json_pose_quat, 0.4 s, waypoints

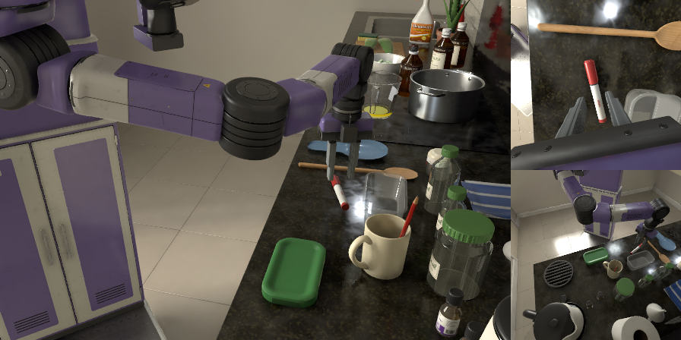R 420 596 968, 0 0 -100, 44 90 0, 36. Camera 1145 -46 1507, -76 43 -49, 50 87 -1
{"arm": {"position": [0.420, 0.596, 0.968], "rotation": [0.002, -0.226, -0.974, 0.002], "gripper": 0.036}}

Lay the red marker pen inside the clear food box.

{"arm": {"position": [0.418, 0.597, 0.925]}}
